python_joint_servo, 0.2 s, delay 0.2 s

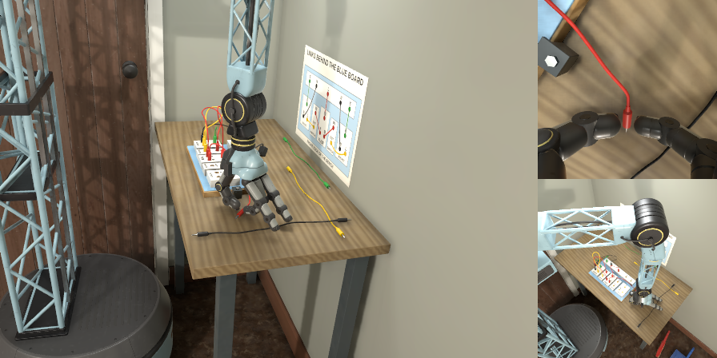R joints 39 81 0 100 4 -4 5, 478 -345 16, 3 -3 -100, 66 -75 4, 14, tips 0 -20 158, 30 122 159, 0 17 160, -30 125 157. Torso joints 901. Camera 265 -1342 616, 24 86 -44, 97 -23 8
arm.servo_j([0.686, 1.417, -0.001, 1.752, 0.077, -0.070, 0.091])
arm.gripper.move(0.014)
arm.move_thumb(0.000, -0.020, 0.158)
arm.move_index(0.030, 0.122, 0.159)
arm.move_middle(0.000, 0.017, 0.160)
arm.move_ring(-0.030, 0.125, 0.157)
torso.move(0.901)

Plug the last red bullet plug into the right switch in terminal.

arm.servo_j([0.687, 1.436, -0.001, 1.734, 0.076, -0.072, 0.091])
arm.move_index(0.030, 0.126, 0.156)
